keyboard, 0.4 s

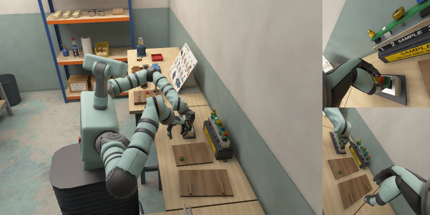R 55 667 802, 0 100 0, 90 0 44, 42, tips 13 12 105, 18 66 105, 3 67 105. L 156 905 1196, 0 100 0, -68 0 -73, 17, tips 13 -24 104, 18 -54 105, 3 -54 105. Base. Camera 1002, -1 55 83, 100 1 0

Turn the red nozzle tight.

L> e27 x16 thumb 0 -2 -1 index 0 3 0 middle 0 1 0
